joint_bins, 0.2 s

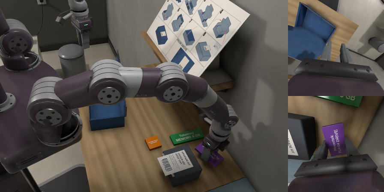R joints 27 70 12 52 0 44 59, 538 -426 55, 1 0 -100, 100 7 1, 54. L joints 0 -19 39 114 0 46 0, 315 188 303, -1 0 -100, -1 100 0, 30. Torso joints 782. Base. Camera -4 -662 846, 45 57 -69, 81 -58 5

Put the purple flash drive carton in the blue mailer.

135 98 132 149 128 133 105 120 128 128 128 128 128 128 128 81 128 128 128 128
